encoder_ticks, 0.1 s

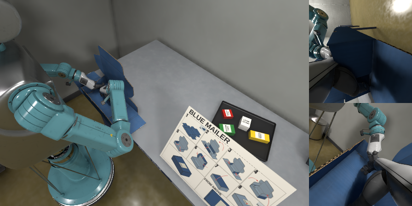R joints 36 26 -56 108 58 -68 -32, 357 -12 795, 1 3 -100, 0 100 3, 96, tips 16 -9 122, 22 106 124, 4 106 125. L joints -2 38 -35 125 20 -33 -60, 394 114 802, 79 0 -62, 0 100 0, 0, tips 16 -35 124, 22 -48 125, 4 -50 123. Torso joints 297. Base. Camera 98 -679 1622, 42 45 -79, 74 -68 1
2461,2345,1405,3278,2707,1280,1681,96,16,-9,122,22,106,124,4,106,125,2029,2480,1650,3467,2274,1678,1364,0,16,-35,124,22,-48,125,4,-50,123,297,0,0,2048

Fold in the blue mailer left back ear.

2464,2338,1397,3263,2697,1271,1686,96,16,-8,122,22,106,124,4,103,126,2028,2478,1644,3428,2262,1739,1343,0,16,-48,121,20,-42,123,4,-50,124,296,0,0,2048
